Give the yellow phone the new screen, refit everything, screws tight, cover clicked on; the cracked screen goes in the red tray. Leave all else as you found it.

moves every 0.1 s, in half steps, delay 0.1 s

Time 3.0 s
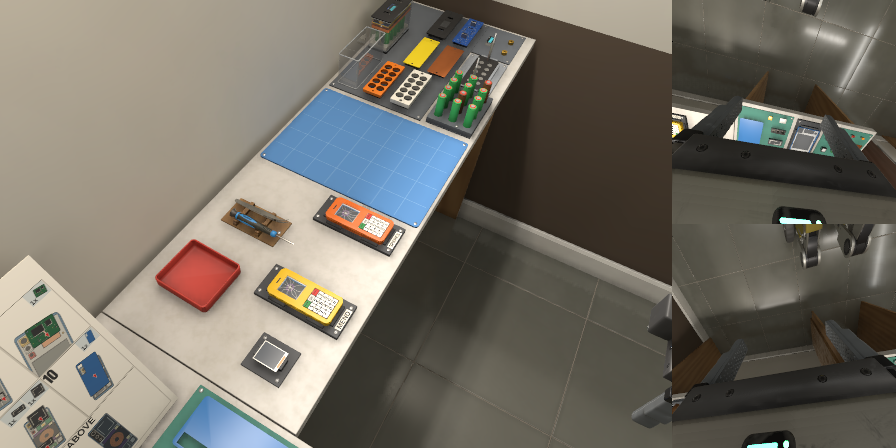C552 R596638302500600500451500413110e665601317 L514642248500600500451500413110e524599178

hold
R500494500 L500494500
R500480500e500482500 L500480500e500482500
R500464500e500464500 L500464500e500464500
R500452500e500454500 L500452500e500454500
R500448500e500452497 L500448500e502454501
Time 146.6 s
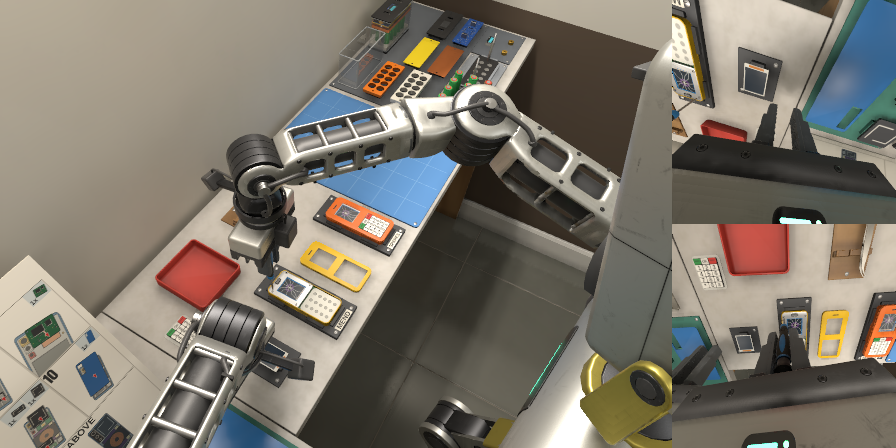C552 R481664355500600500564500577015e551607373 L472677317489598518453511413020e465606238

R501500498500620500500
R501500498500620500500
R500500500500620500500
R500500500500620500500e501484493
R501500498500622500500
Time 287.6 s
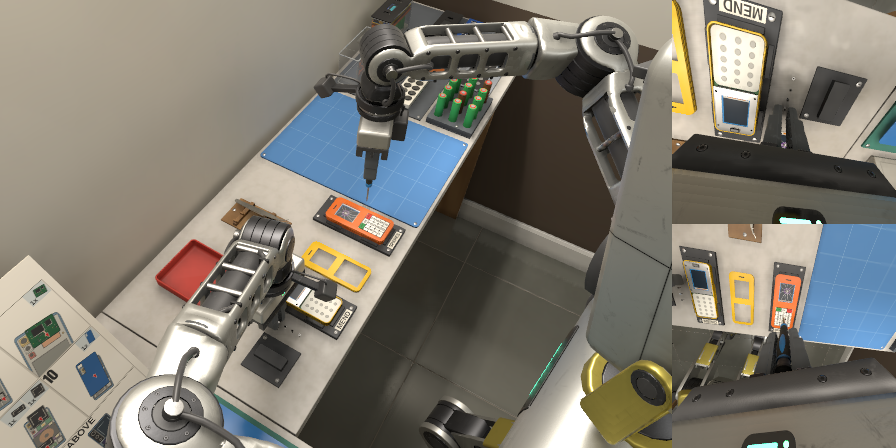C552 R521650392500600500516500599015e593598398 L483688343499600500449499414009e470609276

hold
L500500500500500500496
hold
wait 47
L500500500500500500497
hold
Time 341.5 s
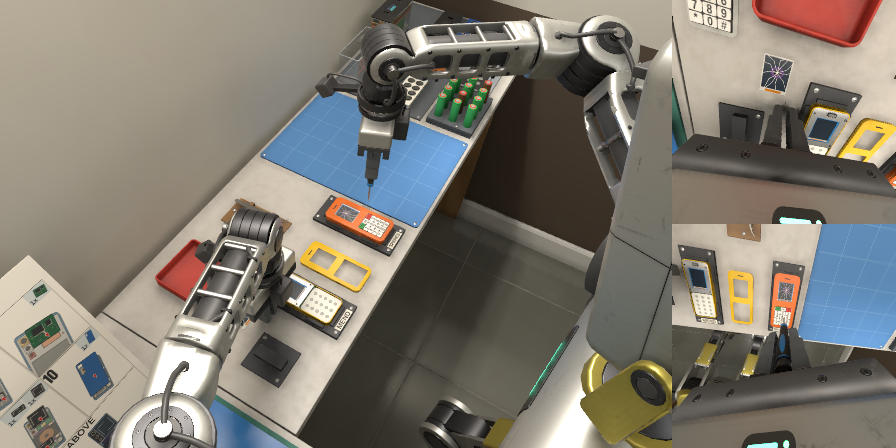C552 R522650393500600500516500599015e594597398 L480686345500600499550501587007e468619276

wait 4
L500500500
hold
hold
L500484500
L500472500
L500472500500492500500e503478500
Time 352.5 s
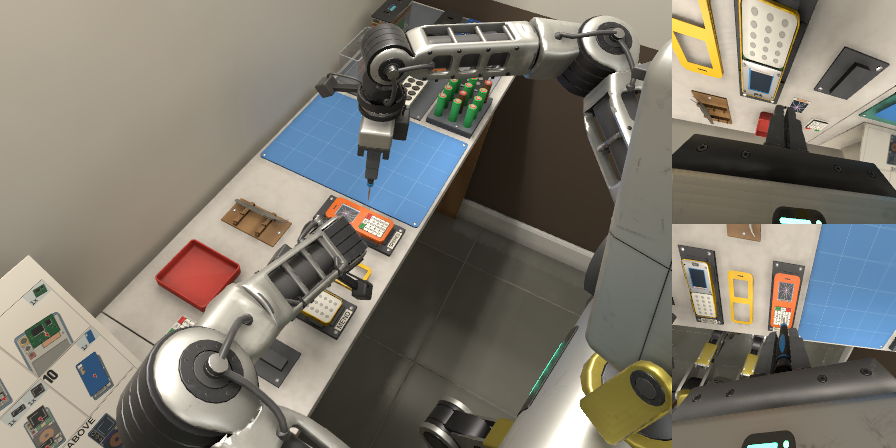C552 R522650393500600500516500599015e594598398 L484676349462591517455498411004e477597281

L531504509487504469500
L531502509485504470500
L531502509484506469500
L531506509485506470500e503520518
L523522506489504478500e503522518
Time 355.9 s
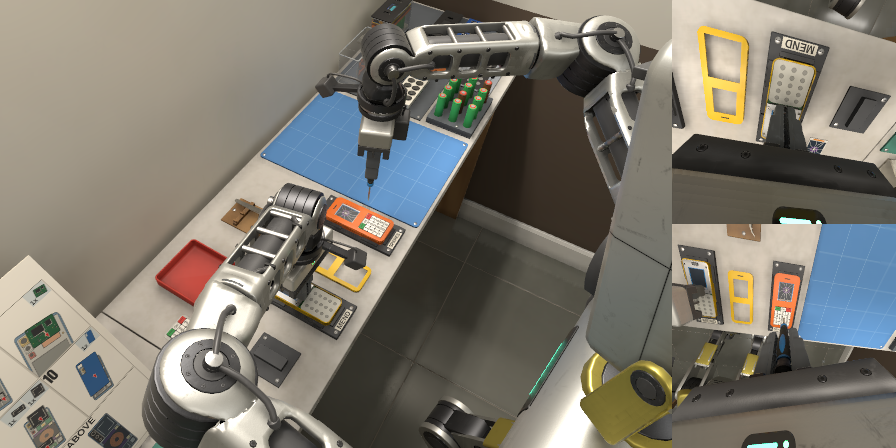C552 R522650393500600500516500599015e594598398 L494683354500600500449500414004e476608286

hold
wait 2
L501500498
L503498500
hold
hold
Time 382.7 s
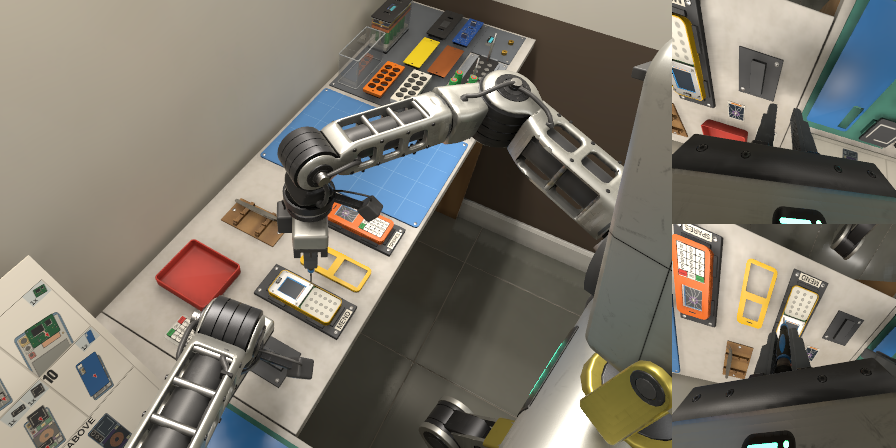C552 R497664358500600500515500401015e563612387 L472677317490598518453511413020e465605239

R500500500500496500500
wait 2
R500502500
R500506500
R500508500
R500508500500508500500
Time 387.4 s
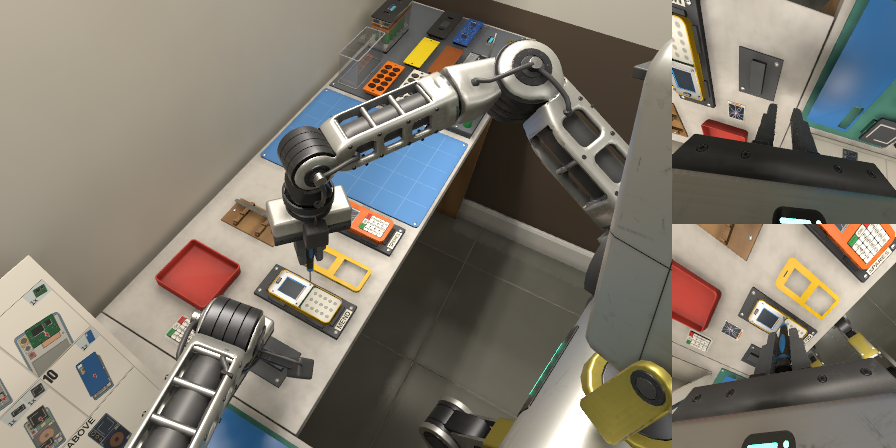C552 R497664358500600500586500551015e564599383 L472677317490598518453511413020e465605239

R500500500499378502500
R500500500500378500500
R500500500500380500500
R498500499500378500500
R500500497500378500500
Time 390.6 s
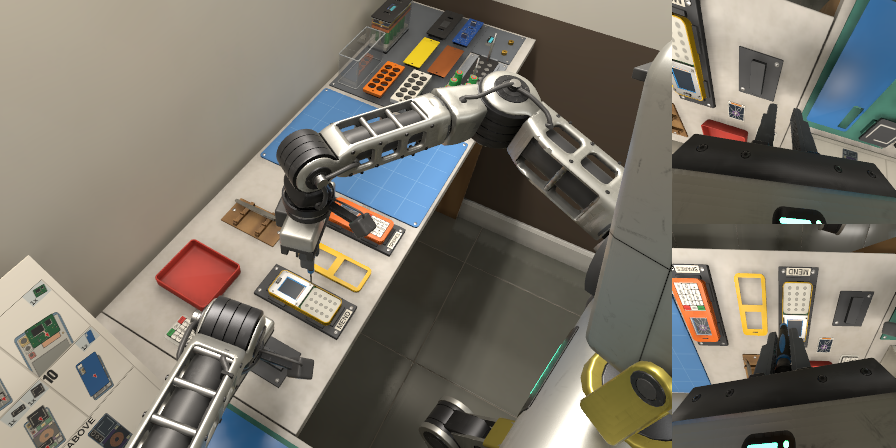C552 R497665358501600500452500412015e563612387 L472677317490598518453511413020e465605239

R500506500499624502500e503486500
R498506499500622500500
R497506500500622500500
R499506502500624500500
R499506502502624501500
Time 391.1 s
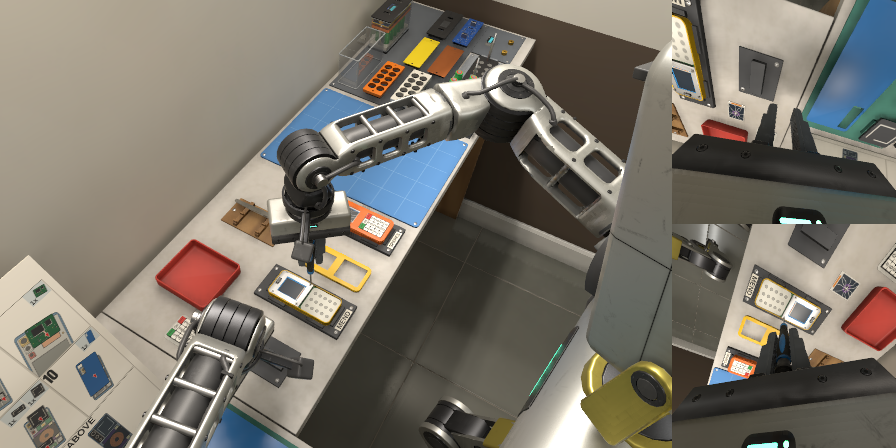C552 R497665358500600499400500505015e563609386 L472677317490598518453511413020e465605239

R499506502502622501500
R499506502502622501500
R499506502500624500500
R499506502500624500500e501484496
R500506503500622500500
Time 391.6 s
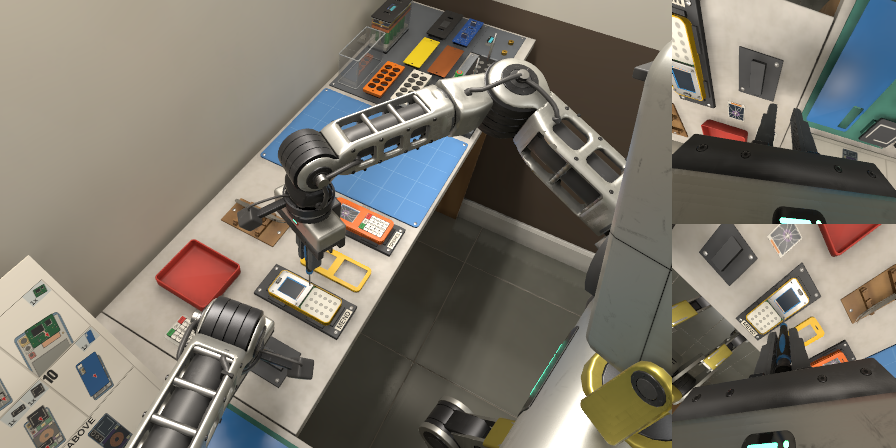C552 R497665358500600499461501592015e564605386 L472677317490598518453511413020e465605239

R500506503503622500500
R500506503501624498500
R502506501501624498500e499480492
R502506501501622498500
R502506501501622498500
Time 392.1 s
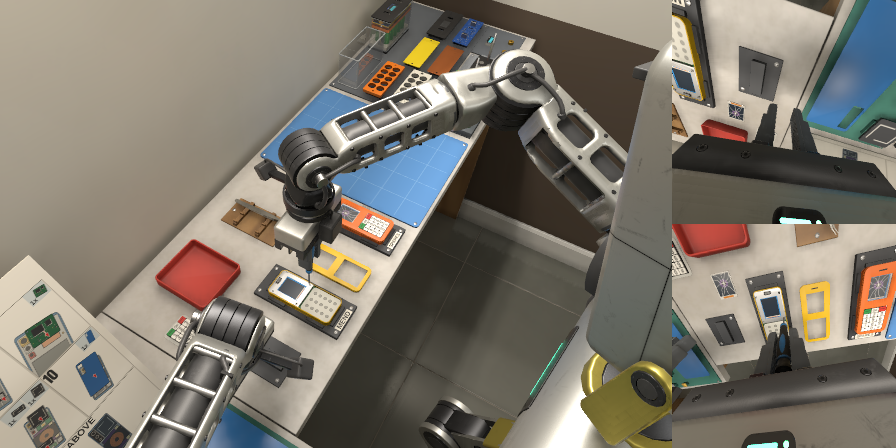C552 R497665358499600500566501575015e564601384 L472677317490598518453511413020e465605239

R502506501501624498500
R502506501501624498500
R502506501501622498500e497476485
R502506501501622498500
R502506501501624498500
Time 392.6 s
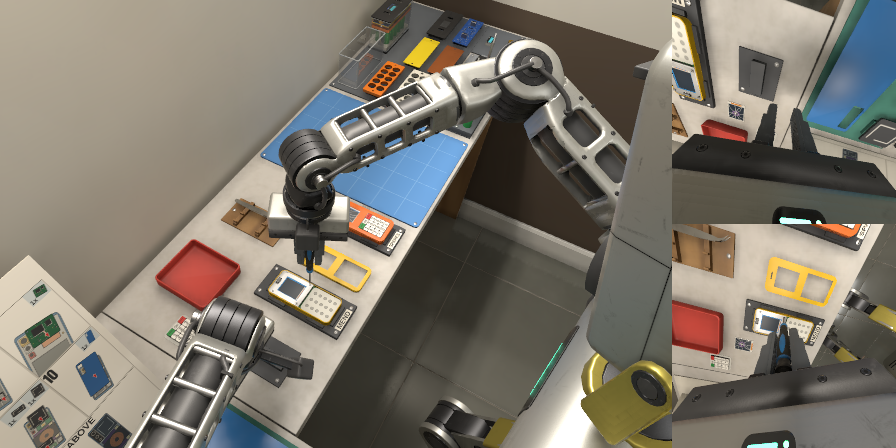C552 R497665358500600500597500474016e564595381 L472677317490598518453511413020e465605239

R500506500500616500500
R500506500500574500500
hold
hold
hold
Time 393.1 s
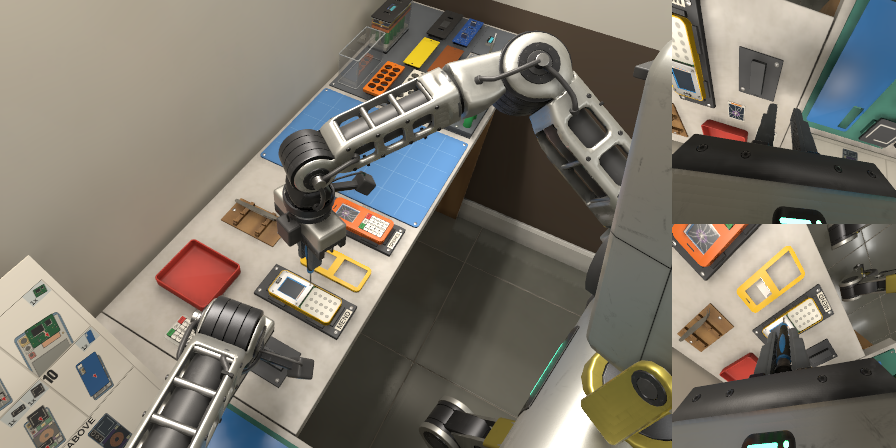C552 R497665358500600500561500420015e564592379 L472677317490598518453511413020e465605239

R500500500
R500494500500492500500
R500494500500452500500
R502496501500406500500
R500500500500384500500
R500500500500380500500
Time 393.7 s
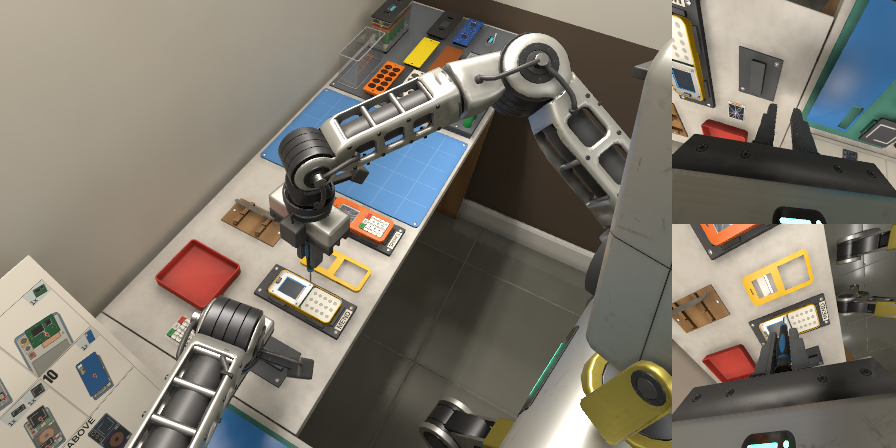C552 R497664358500600500590500456015e564595381 L472677317490598518453511413020e465605239

R500500500500378500500
R499500502500378500500
R499500502500380500500e501512506
R500500500500380500500
R500500500502378501500
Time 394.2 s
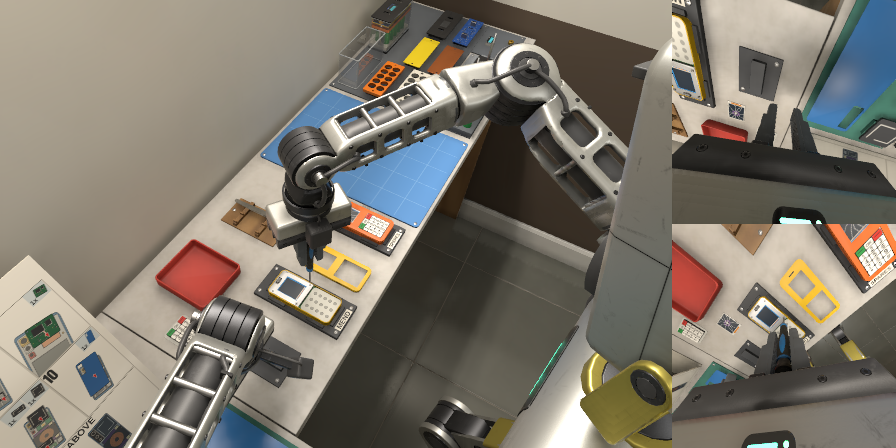C552 R497664358500600500572500569015e564600384 L472677317490598518453511413020e465605239

R500502500500378500500
R500502500500378500500
R500500500500378500500
R501500498500378500500
R500500500500378500500
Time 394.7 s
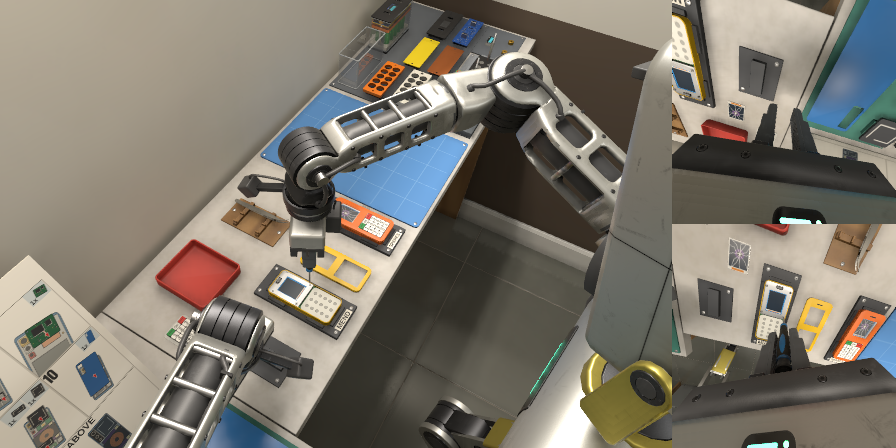C552 R497664358500600500480500598015e564605386 L472677317490598518453511413020e465605239

R500500500500378500500
R500500500500378500500e499508502
R500500497500378500500
R500500500500378500500
R500500500500380500500
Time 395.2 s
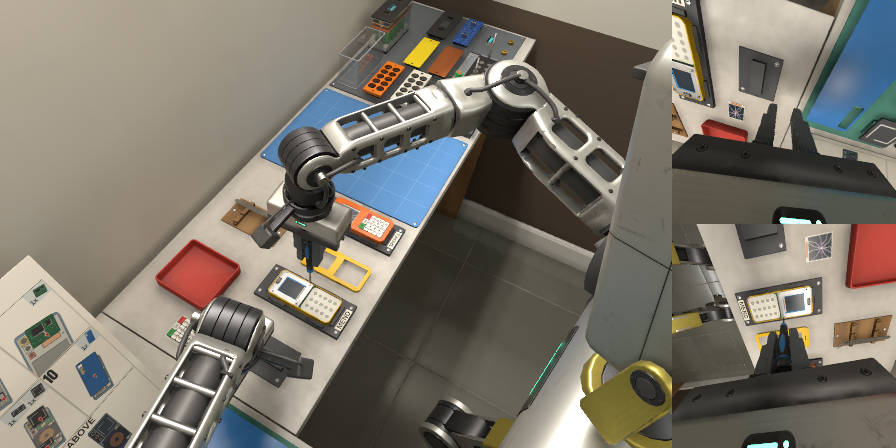C552 R497664358500600500403500524015e563609387 L472677317490598518453511413020e465605239

R500500500500380500500
R501500498500378500500
R502500501500378500500
R502502501500378500500
R500500500500378500500e500502500
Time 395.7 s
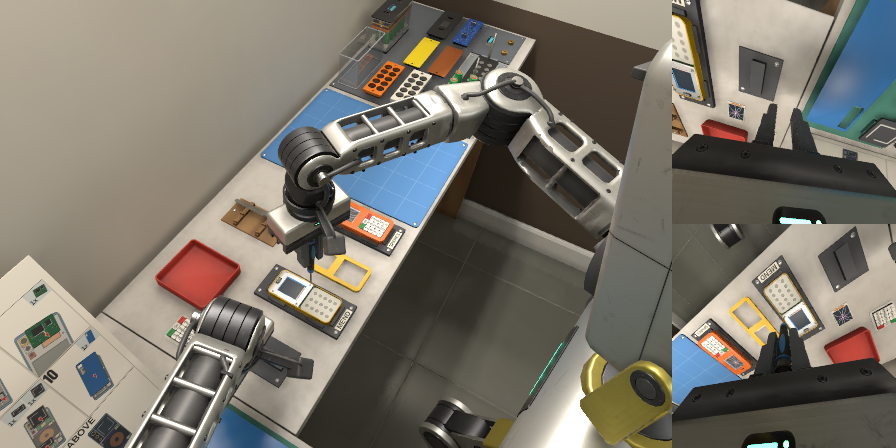C552 R497664358500600500435500424015e563612387 L472677317490598518453511413020e465605239

R500500500501378498500
R500500500501386498500
R500500500500428500500
hold
R500500500500496500500
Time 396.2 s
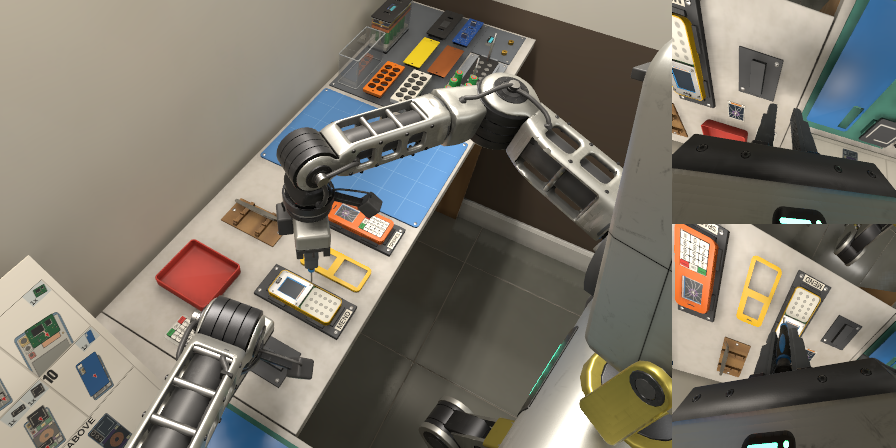C552 R497664358500600500517500402015e563613387 L472677317490598518453511413020e465605239

hold
hold
R498502499
R498506499
R498508499
R500508500500508500500
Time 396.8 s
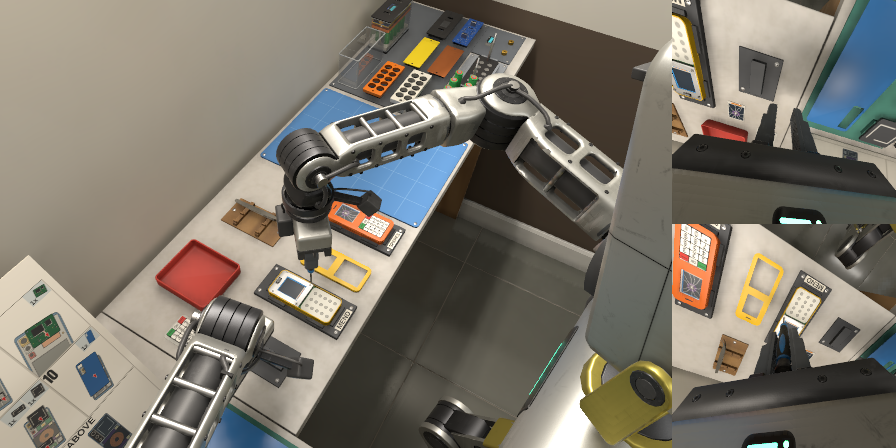C552 R497665358501600500518500402015e563614387 L472677317490598518453511413020e465605239

R500506500500548500500
R500506500499594502500
R500506500499618502500
R500506500500622500500
R500506500500622500500
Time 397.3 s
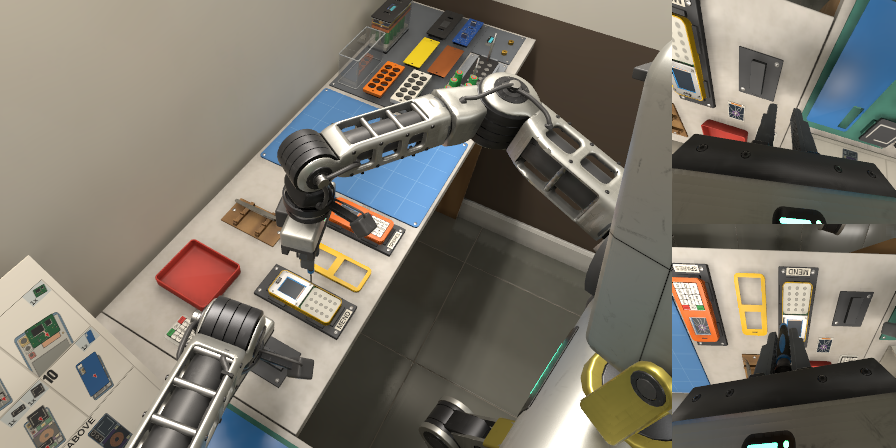C552 R497665358500600500452500412015e563613387 L472677317490598518453511413020e465605239

R499506502500622500500e501488498
R499506502500622500500
R499506502500624500500
R500506500500624500500
R500506500502622501500
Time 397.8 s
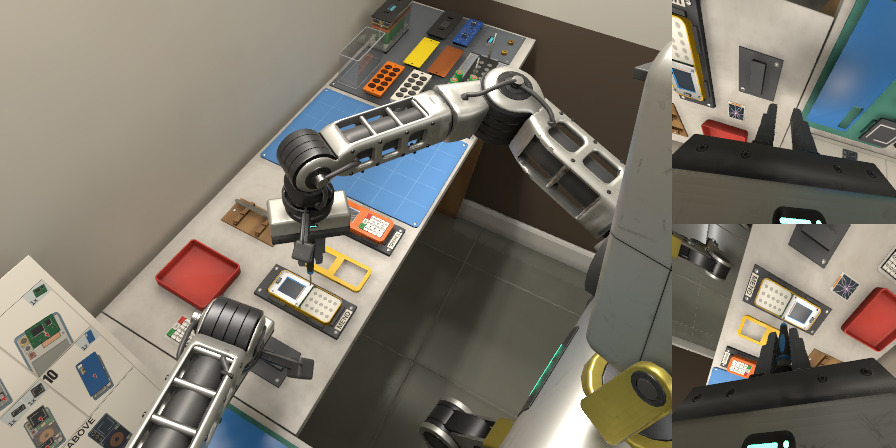C552 R497665358500600500400501504015e563610387 L472677317490598518453511413020e465605239

R499506502502622501500
R499506502500624500500e502484497
R500506503500624500500
R500506503502622501500
R500506503502622501500
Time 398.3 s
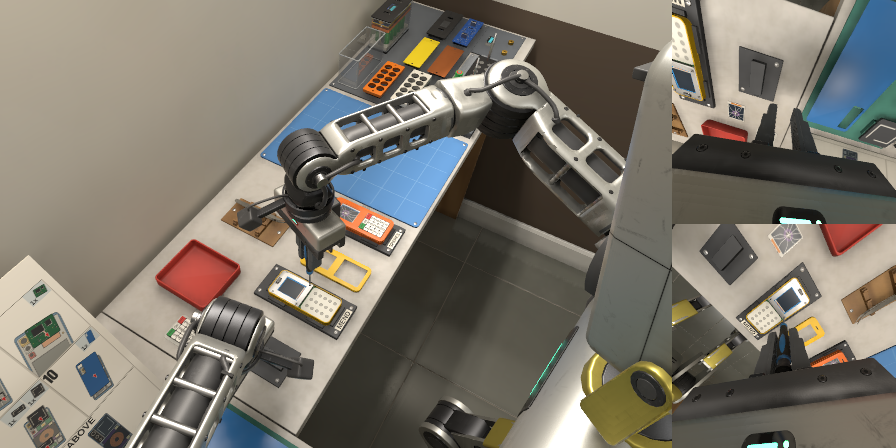C552 R497665358500600499460501592015e564606386 L472677317490598518453511413020e465605239

R500506503501624498500
R500506503501624498500
R502508501501622498500
R502508501503622500500e499478492
R502506501501624498500e499476489
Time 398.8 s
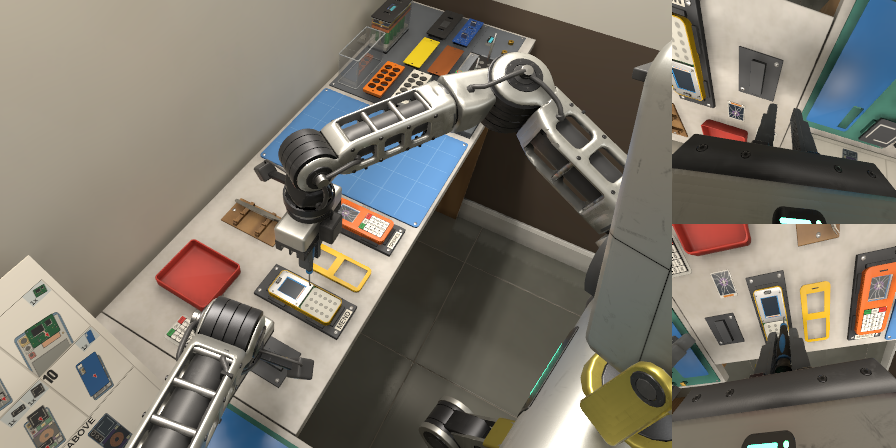C552 R497665358499600499565501576015e564602385 L472677317490598518453511413020e465605239

R502506501501624498500
R502506501501622498500
R502508501501622498500
R502508501500622497500
R502506501500622497500
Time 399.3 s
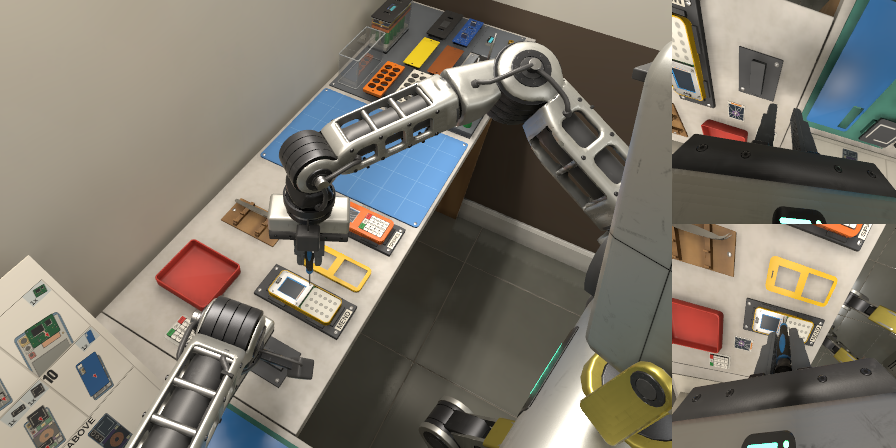C552 R497665358499600500597501475015e564597382 L472677317490598518453511413020e465605239

R502508501500616497500
R503506500501574498500
R503506500501528498500
hold
hold
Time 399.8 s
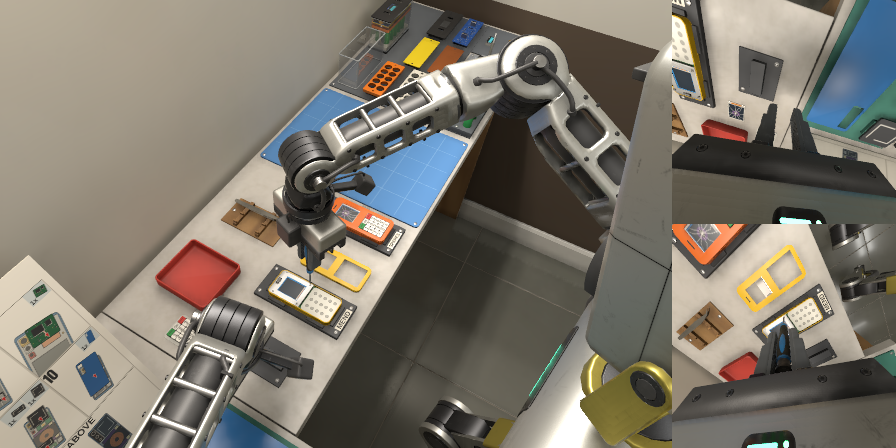C552 R497665358500600501561501421015e564594380 L472677317490598518453511413020e465605239

R502500501
R502494501498492499500
R500492500500452500500
R500496500500406500500
R501500498500384500500e500516510
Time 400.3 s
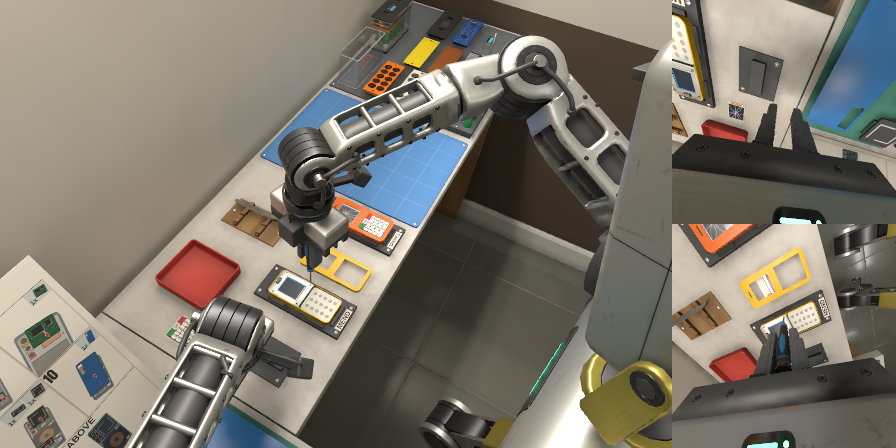C552 R497664358500600500585500447015e564596381 L472677317490598518453511413020e465605239

R500500500500380500500
R500500500500378500500
R502502501500378500500
R499500502500380500500
R500500500500380500500
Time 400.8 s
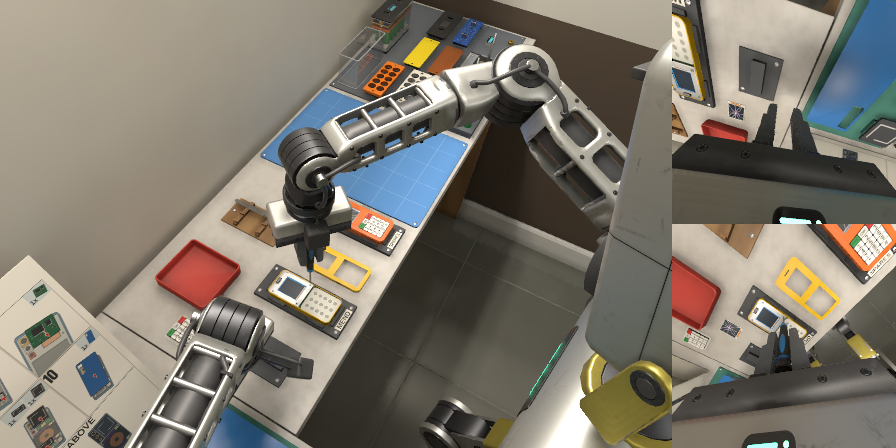C552 R497664358500600500585500552015e564601384 L472677317490598518453511413020e465605239

R500500500500378500500
R502500501500378500500e501512506
R500500500500380500500
R500500500500380500500
R500500500500378500500
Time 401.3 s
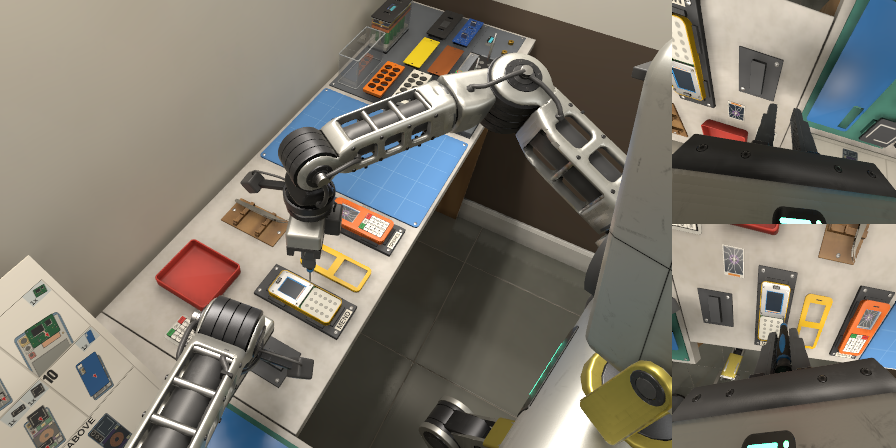C552 R497664358500600500491500600015e564605386 L472677317490598518453511413020e465605239

R500502500500378500500
R500500500500378500500
R500500500500378500500
R499500502500378500500e499508502
R498500499500380500500
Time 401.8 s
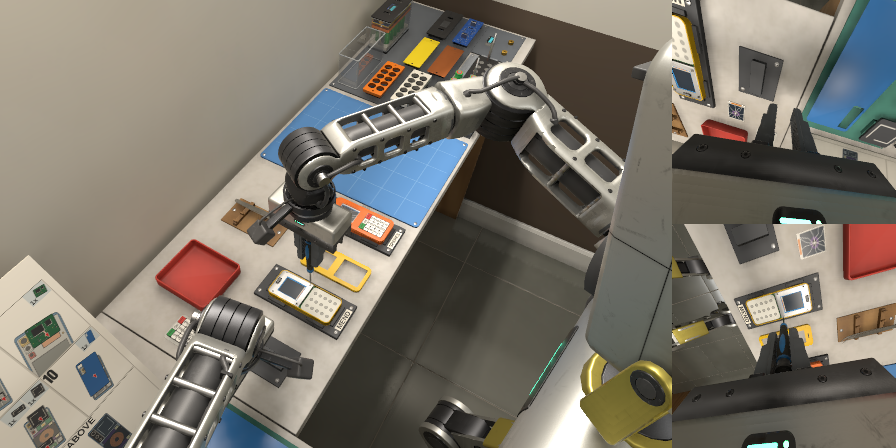C552 R497664358500600500406500535015e564609387 L472677317490598518453511413020e465605239

R498500499500380500500
R500502500500378500500
R502500501500378500500
R501500498500378500500
R500500500500378500500
